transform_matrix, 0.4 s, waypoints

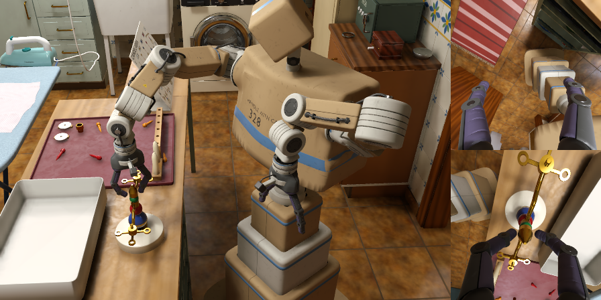R 496 -149 988, 0 0 -100, 96 -29 0, 31, tips 0 -24 146, 0 23 146. L 261 229 1040, 0 0 -100, 0 -100 0, 126, tips 0 75 146, 0 -74 147. Base. Camera 924 870 1894, -49 -65 -58, -79 61 -1
right matrix: 0.295 0.956 -0.001 0.496 0.956 -0.295 -0.003 -0.149 -0.004 0.000 -1.000 0.988; gripper: 0.031; thumb: 0.000 -0.024 0.146; index: 0.000 0.023 0.146
left matrix: 1.000 0.001 -0.001 0.261 0.001 -1.000 -0.003 0.229 -0.001 0.003 -1.000 1.040; gripper: 0.126; thumb: 0.000 0.075 0.146; index: 0.000 -0.074 0.147
base: 0.000 0.000 0.000

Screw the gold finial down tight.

right matrix: 0.295 0.956 -0.001 0.495 0.956 -0.295 -0.003 -0.151 -0.004 0.000 -1.000 0.987; index: 0.000 0.022 0.146
left matrix: 1.000 0.001 -0.001 0.260 0.001 -1.000 -0.003 0.229 -0.001 0.003 -1.000 1.040
